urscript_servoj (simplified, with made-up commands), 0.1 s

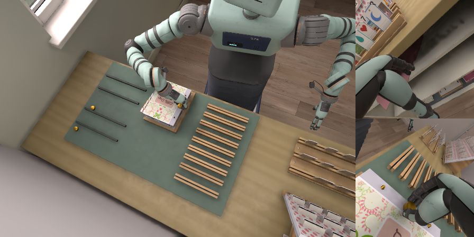R joints 33 64 -4 128 -117 98 126, 414 -218 854, 0 -1 -100, 25 97 -1, 14, tips 12 26 104, 17 51 105, 3 53 105. L joints -35 44 23 143 58 -66 35, 287 384 720, -1 0 -100, -100 0 1, 81, tips 13 10 103, 18 -89 104, 3 -90 105. Torso joints 138. Base. Camera 837 -8 1832, -34 -19 -92, -26 96 -10
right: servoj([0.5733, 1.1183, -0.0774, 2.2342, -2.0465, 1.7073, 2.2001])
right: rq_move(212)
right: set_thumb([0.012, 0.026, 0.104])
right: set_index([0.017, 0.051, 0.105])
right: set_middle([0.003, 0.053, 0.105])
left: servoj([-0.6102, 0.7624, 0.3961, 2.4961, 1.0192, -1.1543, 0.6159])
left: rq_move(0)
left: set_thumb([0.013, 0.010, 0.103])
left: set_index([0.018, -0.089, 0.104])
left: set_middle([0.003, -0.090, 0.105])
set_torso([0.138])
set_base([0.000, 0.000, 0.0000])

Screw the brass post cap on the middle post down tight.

right: servoj([0.5366, 1.1043, -0.0433, 2.2731, -2.1166, 1.6821, 2.3381])
right: rq_move(253)
right: set_thumb([0.019, 0.050, 0.094])
right: set_index([0.016, 0.036, 0.098])
right: set_middle([0.004, 0.042, 0.100])
left: servoj([-0.6075, 0.7636, 0.3946, 2.4957, 1.0189, -1.1572, 0.6187])
set_base([0.000, 0.000, -0.0003])
